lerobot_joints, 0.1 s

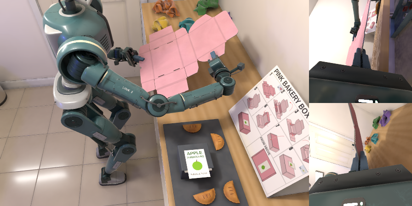R joints 57 27 -42 51 137 -74 148, 611 -108 215, 9 100 0, 58 -5 -81, 2. L joints -35 4 7 114 119 -60 -34, 305 125 57, 62 -75 23, 31 -3 -95, 3. Torso joints 377. Base. Camera 194 -968 917, 10 66 -74, 98 -18 -3
{"right_j1.pos": 57.1, "right_j2.pos": 26.7, "right_j3.pos": -41.9, "right_j4.pos": 51.3, "right_j5.pos": 137.4, "right_j6.pos": -74.4, "right_j7.pos": 147.9, "right_grip.pos": 2, "left_j1.pos": -35.4, "left_j2.pos": 3.5, "left_j3.pos": 7.5, "left_j4.pos": 113.5, "left_j5.pos": 119.5, "left_j6.pos": -60.5, "left_j7.pos": -34.0, "left_grip.pos": 2, "t1.pos": 376.7, "forward.pos": 0.0, "left.pos": 0.0, "turn_left.pos": 0.0}

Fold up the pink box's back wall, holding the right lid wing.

{"right_j1.pos": 54.3, "right_j2.pos": 28.0, "right_j3.pos": -40.5, "right_j4.pos": 56.2, "right_j5.pos": 136.0, "right_j6.pos": -73.3, "right_j7.pos": 140.3, "right_grip.pos": 0, "left_j1.pos": -37.4, "left_j2.pos": 6.1, "left_j3.pos": 6.2, "left_j4.pos": 116.5, "left_j5.pos": 115.2, "left_j6.pos": -54.7, "left_j7.pos": -24.6, "left_grip.pos": 0, "t1.pos": 376.8, "forward.pos": 0.0, "left.pos": 0.0, "turn_left.pos": 0.0}
